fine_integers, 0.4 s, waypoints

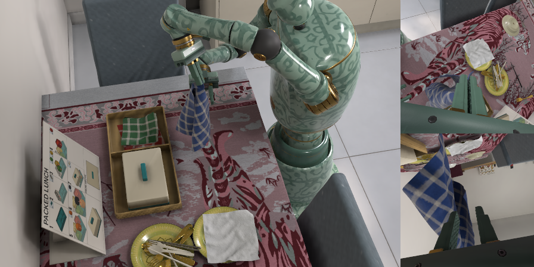R 438 50 218, 6 99 -8, -100 6 0, 28. L 484 168 456, -26 55 -80, 68 69 25, 2. Base. Camera 676 1277 1629, -10 -61 -79, -98 19 -1
43763,4988,21759,-12255,12954,11249,2765,48372,16778,45605,-9004,-24525,-6192,235,0,0,0

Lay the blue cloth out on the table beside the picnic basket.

44846,8200,22235,-13252,12804,11709,2765,48370,16775,45602,-8984,-24533,-6179,17,3,-17,1
